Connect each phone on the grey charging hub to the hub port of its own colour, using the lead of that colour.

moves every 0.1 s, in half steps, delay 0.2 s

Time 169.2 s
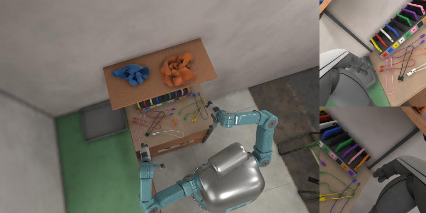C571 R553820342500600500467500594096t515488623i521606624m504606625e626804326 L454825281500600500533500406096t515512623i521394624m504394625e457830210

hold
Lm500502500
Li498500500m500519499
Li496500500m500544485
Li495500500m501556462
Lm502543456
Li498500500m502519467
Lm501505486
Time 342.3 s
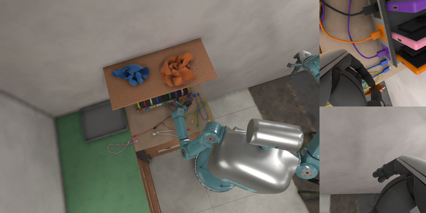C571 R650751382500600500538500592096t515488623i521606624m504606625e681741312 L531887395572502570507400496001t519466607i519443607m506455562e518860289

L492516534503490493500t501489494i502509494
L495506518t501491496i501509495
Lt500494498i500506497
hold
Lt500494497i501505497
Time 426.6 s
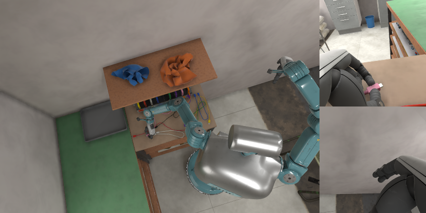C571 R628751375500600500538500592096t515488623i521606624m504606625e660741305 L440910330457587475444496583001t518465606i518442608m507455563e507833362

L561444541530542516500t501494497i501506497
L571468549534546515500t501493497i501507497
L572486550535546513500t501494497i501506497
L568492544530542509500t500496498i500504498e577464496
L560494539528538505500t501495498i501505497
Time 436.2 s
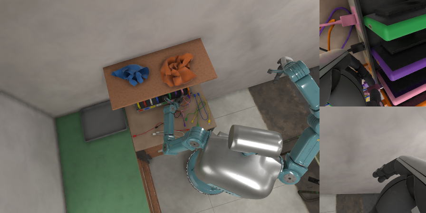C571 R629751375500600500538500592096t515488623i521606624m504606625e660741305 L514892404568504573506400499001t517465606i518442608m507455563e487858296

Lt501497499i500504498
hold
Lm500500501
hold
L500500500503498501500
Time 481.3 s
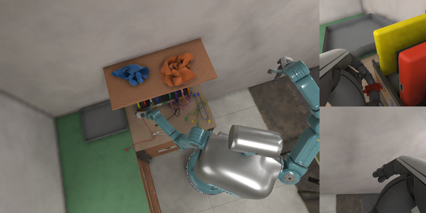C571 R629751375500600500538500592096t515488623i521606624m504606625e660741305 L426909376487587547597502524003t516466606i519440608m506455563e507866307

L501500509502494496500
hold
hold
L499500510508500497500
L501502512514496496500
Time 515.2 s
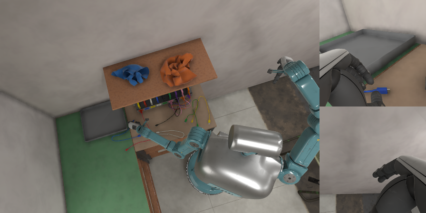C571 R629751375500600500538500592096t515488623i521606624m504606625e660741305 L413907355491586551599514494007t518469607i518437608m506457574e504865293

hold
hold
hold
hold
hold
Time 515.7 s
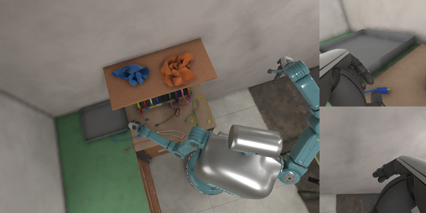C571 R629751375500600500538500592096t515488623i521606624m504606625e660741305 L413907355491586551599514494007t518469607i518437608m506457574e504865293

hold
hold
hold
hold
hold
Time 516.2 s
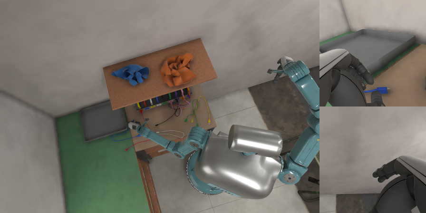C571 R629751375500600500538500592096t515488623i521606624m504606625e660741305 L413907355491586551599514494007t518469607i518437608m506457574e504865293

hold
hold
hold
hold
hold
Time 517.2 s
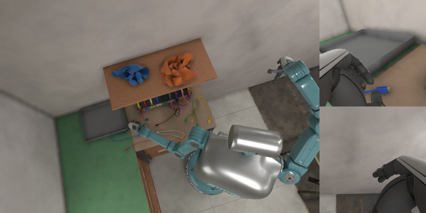C571 R629751375500600500538500592096t515488623i521606624m504606625e660741305 L413907355491586551599514494007t518469607i518437608m506457574e504865293

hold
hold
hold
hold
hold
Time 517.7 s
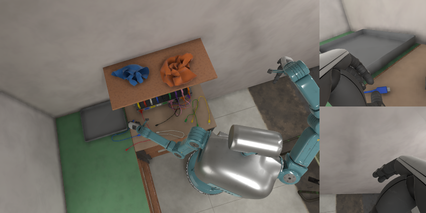C571 R629751375500600500538500592096t515488623i521606624m504606625e660741305 L413907355491586551599514494007t518469607i518437608m506457574e504865293

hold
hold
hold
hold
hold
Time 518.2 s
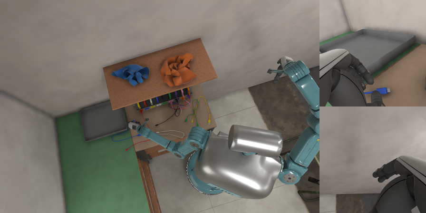C571 R629751375500600500538500592096t515488623i521606624m504606625e660741305 L413907355491586551599514494007t518469607i518437608m506457574e504865293

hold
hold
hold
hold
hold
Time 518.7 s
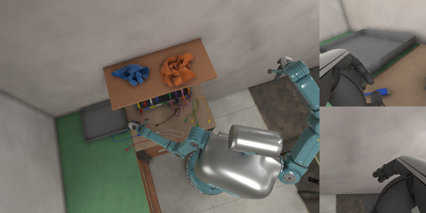C571 R629751375500600500538500592096t515488623i521606624m504606625e660741305 L413907355491586551599514494007t518469607i518437608m506457574e504865293

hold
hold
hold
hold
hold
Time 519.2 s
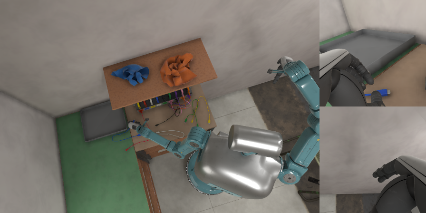C571 R629751375500600500538500592096t515488623i521606624m504606625e660741305 L413907355491586551599514494007t518469607i518437608m506457574e504865293

L497476499499512498500
L497450499499528498500
L500424500499546498500
L509414503499558498500
L534426508499564496500t500497499i500502499e432440438
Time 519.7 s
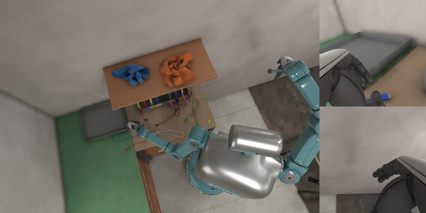C571 R629751375500600500538500592096t515488623i521606624m504606625e660741305 L412902355496586551598513485007t518469607i518437608m506457574e500863288

L561450512499568496500t500499500i500502500e455454458
L585476515499570496500t500498499i500502499
L599492518499570498500t500497499i501503499m500500498
L606500518499570498500t499500500i500500501m500500501
L607500520498572497500t500501501i500500501
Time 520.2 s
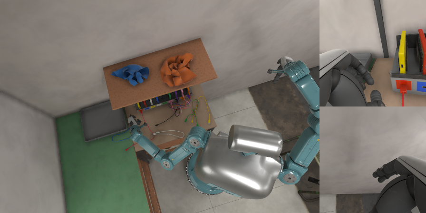C571 R629751375500600500538500592096t515488623i521606624m504606625e660741305 L428887357528586542571510430004t518467606i518438607m506457574e484849273

L607500520498572497500
L608500521498570497500
L610500520498570497500
L610500520497570499500
L608500521497570499500
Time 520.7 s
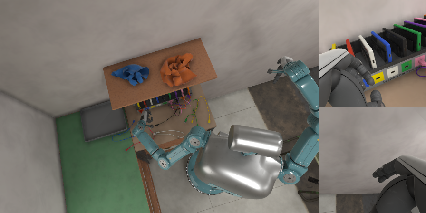C571 R629751375500600500538500592096t515488623i521606624m504606625e660741305 L453887361547586518523508403005t518468607i518439608m506457574e481847275

L607500520497570499500
L607500520497570499500
L610500520497570499500
L610500520498570501500
L610500520498570501500
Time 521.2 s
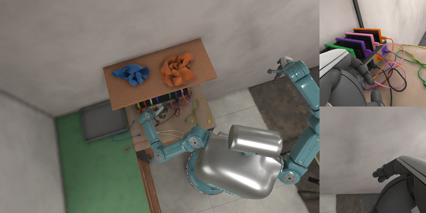C571 R629751375500600500538500592096t515488623i521606624m504606625e660741305 L482887365548586485461506408005t518468607i518439608m506457575e475846286

L610500520498568501500
L609498519498568501500
L609498519498568501500
L609500519499568503500
L603502517499566503500
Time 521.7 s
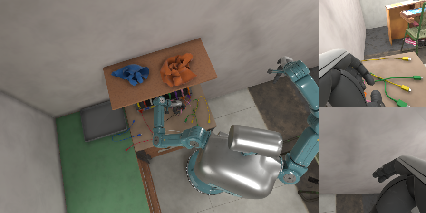C571 R629751375500600500538500592096t515488623i521606624m504606625e660741305 L510887368528586458414504449005t518468607i518439608m506457575e473846308

L593508512499564503500
L564528495501554502500e546502568
L530550477501542502500e527504533
L504564466500534500500
L492568462500530500500
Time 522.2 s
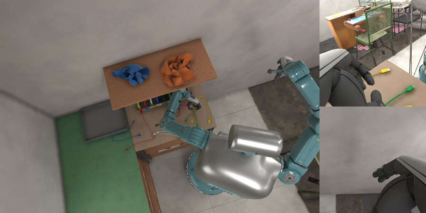C571 R629751375500600500538500592096t515488623i521606624m504606625e660741305 L533889371498586450400501505005t518468607i518439608m506457575e484847334

L490558468500524500500
L493544476501518502500
L497524488502510499500
L499508496500504500500
L500500500
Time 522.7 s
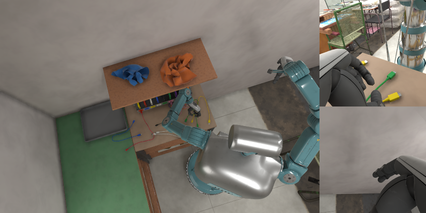C571 R629751375500600500538500592096t515488623i521606624m504606625e660741305 L532904363485586452405500530005t518468607i518439608m506457575e488849334

hold
hold
L497510492
L494524484
L493534478500498500500
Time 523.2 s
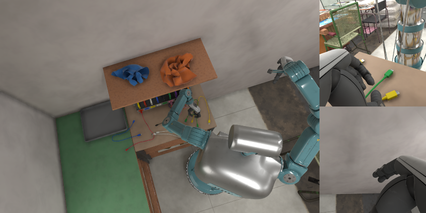C571 R629751375500600500538500592096t515488623i521606624m504606625e660741305 L531906362484586452405500532005t518468607i518439608m506457575e488850334

L490538475
L491534480
L493526483
L497518488
L499514491t500497500i500503500
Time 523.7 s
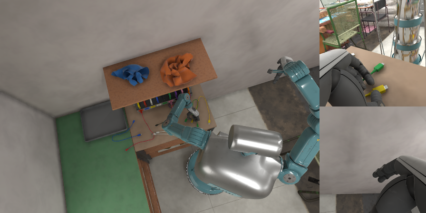C571 R629751375500600500538500592096t515488623i521606624m504606625e660741305 L529914357485586452405500531005t518468607i518439608m506457575e487851330

L499510496t500495500i501505500
L499508498i500505500
L499508498t499500500i499500500
L499510498t499498498i500503498m500500499
Lt500495497i501506497m500500497
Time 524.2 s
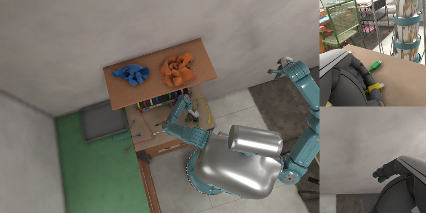C571 R629751375500600500538500592096t515488623i521606624m504606625e660741305 L529916356485586452405500531001t519465607i519441608m506457575e487852329

Lt500492497i501508497
Lm500500497
Lm500500497
Lm500500497
hold
L497508499m500500497
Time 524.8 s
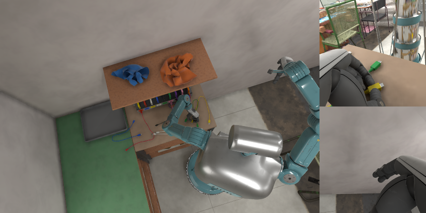C571 R629751375500600500538500592096t515488623i521606624m504606625e660741305 L529916355485587452405501531001t519465606i518442607m506457570e488852329

L497504499
L497500499
L499490498t500492496m500500497
L501472497500498500500
L506450498500494500500t500494497i501506497m500500497
L509430499500492500500t500497498i501504498m500499498
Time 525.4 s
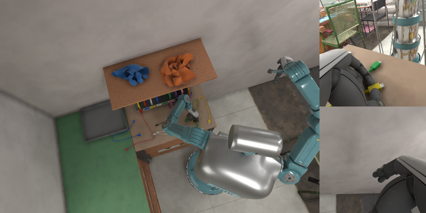C571 R629751375500600500538500592096t515488623i521606624m504606625e660741305 L529915355485586452405500531000t518465606i518442608m506457566e487852329

L513416498500490500500
L516410499500488500500t500496498
L518410498500486500500t500495498i501505498m500499500
L517410496497486499500t500494498i501506497
L522414500497488499500t500493497i501507497
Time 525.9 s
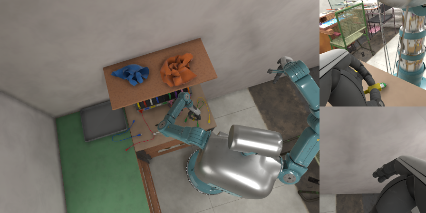C571 R629751375500600500538500592096t515488623i521606624m504606625e660741305 L532897355488587452403500524001t518465606i519442608m506456563e480847327

L529424507497488499500i501508496
L543440522499488498500t501492496
L561460536499490498500
L573476545500490500500t501494497i501506497m500500499
L577482550500490500500t501497498i501504498
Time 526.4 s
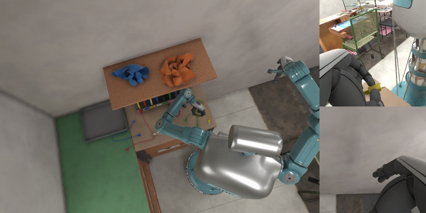C571 R629751375500600500538500592096t515488623i521606624m504606625e660741305 L539876357494587450401500513001t518465606i518442608m506455563e478844330

L577482550500490500500t501496498
L576482548500492500500t501495498i501505497
L568484544502492499500t500494497i501506497
L552486535502494499500t500493497
L533492521502496499500t500494497
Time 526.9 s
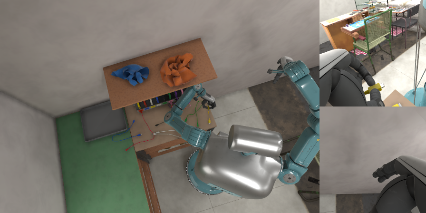C571 R629751375500600500538500592096t515488623i521606624m504606625e660741305 L559870369497586449400500505001t518465606i519442608m506455562e493847344

Lt501496498i501504498
L502500503m500500501
hold
L500500500
hold
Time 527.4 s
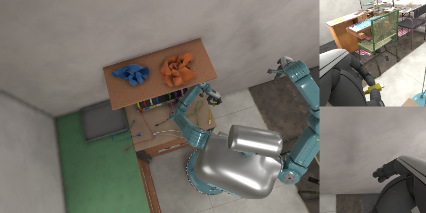C571 R629751375500600500538500592096t515488623i521606624m504606625e660741305 L567869374499587450400500502001t518465606i519442608m506455562e500847348

hold
hold
hold
hold
hold
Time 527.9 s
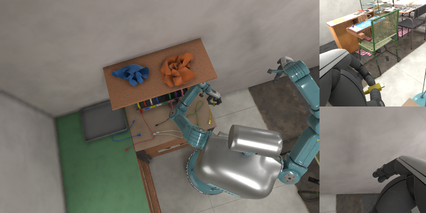C571 R629751375500600500538500592096t515488623i521606624m504606625e660741305 L567869374499587450400500502001t518465606i519442608m506455563e500847348

L491518494500494500500
L482542488500490500500e481518465
L471566481500484500500
L463582477500482500500
L459590472500480500500
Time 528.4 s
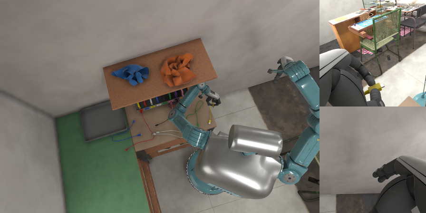C571 R629751375500600500538500592096t515488623i521606624m504606625e660741305 L565873373501587450400500498001t518465606i519442608m506455563e498848345

L458592473500480500500
L461592473500478500500
L462590475500478500500
L466584477501480502500
L473574482501482502500
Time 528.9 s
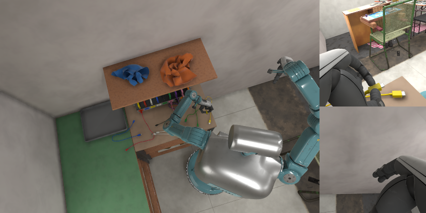C571 R629751375500600500538500592096t515488623i521606624m504606625e660741305 L554898365512586451403500478001t518465606i519442608m506455563e487854325

L482560488500486500500
L488546493500492500500
L496530498
L499518498
L500508500
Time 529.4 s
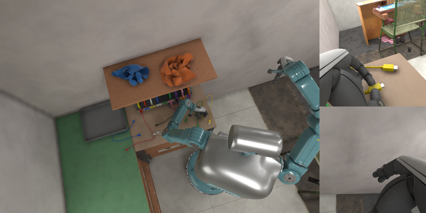C571 R629751375500600500538500592096t515488623i521606624m504606625e660741305 L549913362517586452406500466001t518465606i519442608m506455563e487856318

hold
hold
Lt499496498
Lt499497499i500503499m500501502
Lt500500499i500499499m500501505
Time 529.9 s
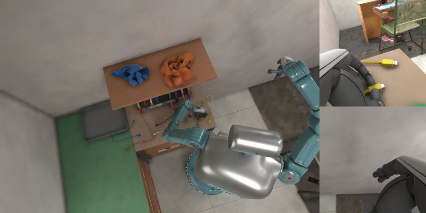C571 R629751375500600500538500592096t515488623i521606624m504606625e660741305 L549916362517586452406500466001t518465606i519442608m506455563e488856318

Lt500503500i499496500m500502508
L500502500t500504501i499495500m500501508
Lt500504501i499495500m500500506
Lm500500502
L499496503m500499502
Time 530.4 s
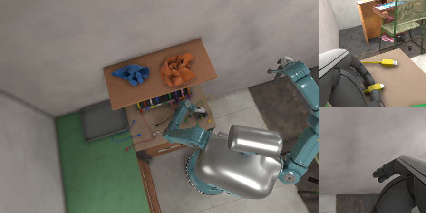C571 R629751375500600500538500592096t515488623i521606624m504606625e660741305 L549916362517586452406500466004t518467606i518439607m506457571e488856318

L497486507
L494474513
L493466519i500501500
L493468519
L496472515
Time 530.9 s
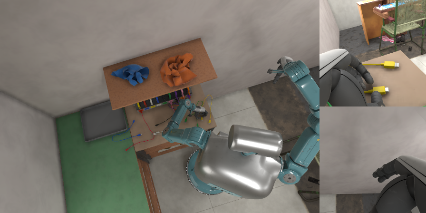C571 R629751375500600500538500592096t515488623i521606624m504606625e660741305 L549913363517586452406500466008t518470607i518436608m506456574e487855319

L497482509t500499500
hold
hold
L500498500
L500480500501506502500
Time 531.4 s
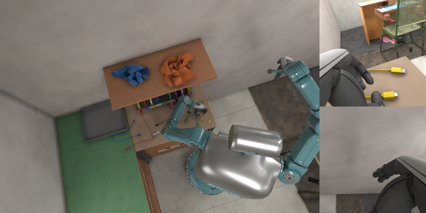C571 R629751375500600500538500592096t515488623i521606624m504606625e660741305 L547907367517586452406500466008t518469607i518436608m506456574e485854321

L500458500499516503500
L500432500498526504500
L497418502499532506500
L480424509499536506500
L457444515497538507500
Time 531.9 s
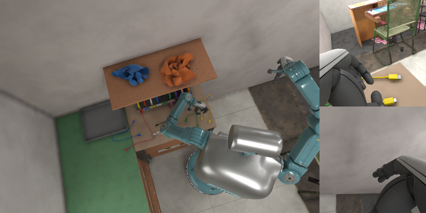C571 R629751375500600500538500592096t515488623i521606624m504606625e660741305 L547894367507587451402497482007t518469607i518436608m506456574e484850328

L431472522500538507500
L417496524500540507500
L426524509500538507500e491472530
L446548491500536507500e496484515
L462566475502534506500
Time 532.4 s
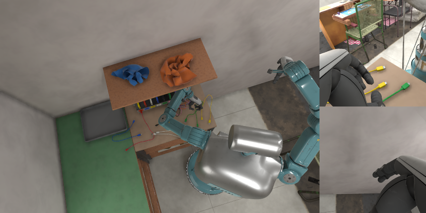C571 R629751375500600500538500592096t515488623i521606624m504606625e660741305 L530889371484586452402491517007t518469607i518436608m506456574e482842339

L472570468502532506500
L478560471501526504500
L484544480502518503500
L492524488501510502500
hold
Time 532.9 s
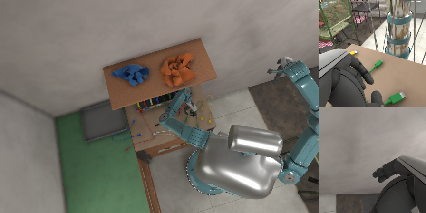C571 R629751375500600500538500592096t515488623i521606624m504606625e660741305 L522903365470586458409487539007t518469607i518436608m506456574e483843338

hold
hold
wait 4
L491512494497494492500
L482524488493490483500
L476532482492490481500
